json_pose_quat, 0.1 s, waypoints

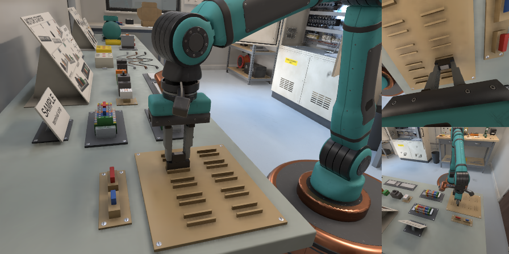R 779 67 37, 0 0 -100, 99 -16 0, 27. Camera 973 490 312, -42 -80 -42, -90 44 5
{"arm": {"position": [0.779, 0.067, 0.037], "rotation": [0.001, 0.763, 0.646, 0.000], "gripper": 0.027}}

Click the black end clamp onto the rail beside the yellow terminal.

{"arm": {"position": [0.776, 0.053, 0.093], "rotation": [0.000, 0.763, 0.646, -0.001], "gripper": 0.000}}
